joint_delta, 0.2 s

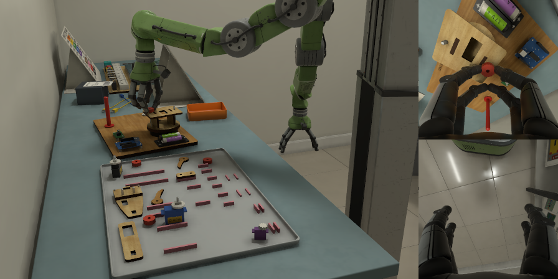R joints 92 -14 25 45 162 66 62, 70 -458 601, 0 0 -100, 99 13 0, 126, tips 18 -74 147, 18 74 147, -18 74 147, -18 -74 147. L joints -21 34 15 52 141 117 43, 619 -12 927, 9 -4 -100, 48 88 1, 18, tips 18 16 146, 18 -18 147, -18 -7 143, -18 6 143. Torso joints 789. Base. Camera 313 1284 1314, 8 -93 -36, -100 -7 -3

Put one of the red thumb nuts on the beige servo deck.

R499500500500500500501500t500500500i500500500m500500500r500500500 L505497520474527501210485t500490496i501516494m500503499r500497498
